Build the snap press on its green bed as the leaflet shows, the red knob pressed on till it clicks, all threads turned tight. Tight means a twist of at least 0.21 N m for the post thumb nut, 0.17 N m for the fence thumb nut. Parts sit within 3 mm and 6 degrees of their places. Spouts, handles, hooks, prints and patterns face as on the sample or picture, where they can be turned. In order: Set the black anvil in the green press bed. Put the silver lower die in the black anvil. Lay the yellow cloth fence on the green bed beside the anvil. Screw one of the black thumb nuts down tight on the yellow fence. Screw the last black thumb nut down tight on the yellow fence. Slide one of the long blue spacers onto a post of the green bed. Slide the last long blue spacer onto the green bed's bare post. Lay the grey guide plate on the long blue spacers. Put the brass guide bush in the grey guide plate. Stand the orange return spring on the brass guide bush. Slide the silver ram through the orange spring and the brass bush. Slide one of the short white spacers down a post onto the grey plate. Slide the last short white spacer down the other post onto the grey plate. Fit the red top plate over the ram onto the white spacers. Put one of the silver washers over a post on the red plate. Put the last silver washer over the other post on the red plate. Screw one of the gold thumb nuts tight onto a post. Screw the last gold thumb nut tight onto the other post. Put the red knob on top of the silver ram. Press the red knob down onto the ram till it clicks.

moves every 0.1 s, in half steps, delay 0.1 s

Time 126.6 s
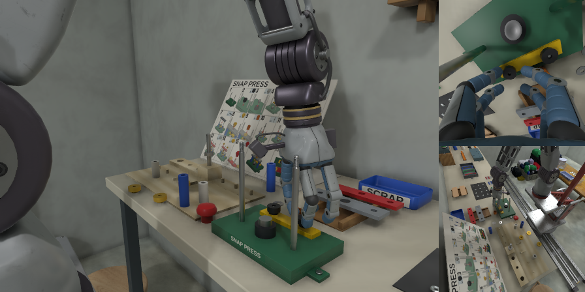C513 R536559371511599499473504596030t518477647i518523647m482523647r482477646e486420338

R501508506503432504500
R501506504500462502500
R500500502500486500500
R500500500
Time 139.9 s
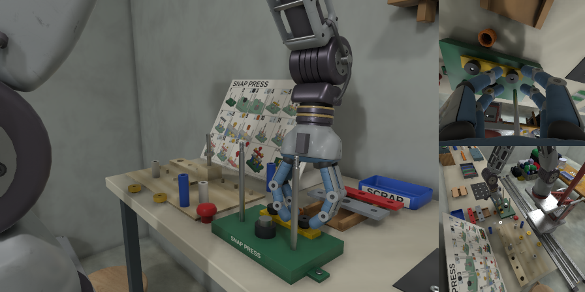C513 R533560369489598483582500442030t518477646i518524647m482523647r482477647e493425343

R504500499503386506500
R506500501503386506500
R506500501503386506500
R504500501503386507500
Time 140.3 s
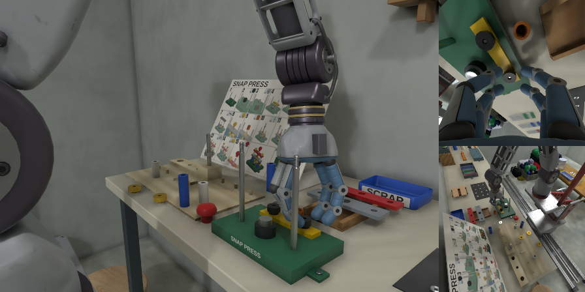C513 R535560369500598481598504518030t518477646i518523647m482523647r482477647e489423344

R503500504503386507500
R503500504503386506500
R503500504503388506500
R503500504503390506500
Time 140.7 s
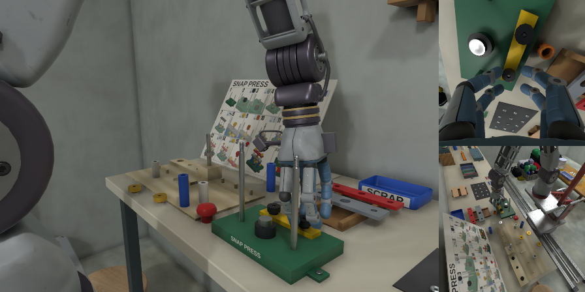C513 R536560370510599488548506588030t518477646i518523647m482523647r482477647e487421342

R501500504503394506500
R501502506503398506500
R505502503503402506500
R505504503503408506500
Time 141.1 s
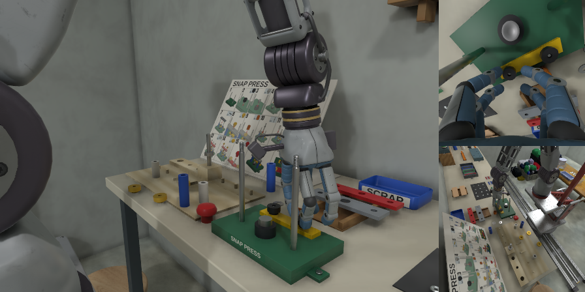C513 R536560371511599498477504597030t518477646i518523647m482523647r482477647e486420339

R503506506503418504500
R501508506501440504500
R501506504500468502500
hold
